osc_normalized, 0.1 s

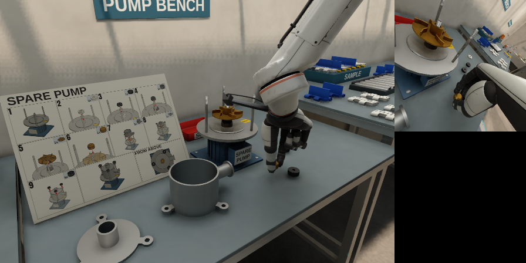R 470 102 52, -1 -1 -100, 21 -98 1, 16, tips 22 47 177, 34 84 179, 9 84 178, -15 61 80, -31 60 72. Base. Camera 215 708 426, 61 -68 -41, -75 -66 -1

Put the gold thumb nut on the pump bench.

[-0.001, 0.002, -0.047, 0.000, 0.000, 0.000, 0.98, 0.000, 0.000, 0.000, 0.000, 0.000, 0.000, 0.000, 0.000, 0.000, 0.000, 0.000, 0.000, 0.000, 0.000, 0.000, 0.000, 0.000, 0.000]
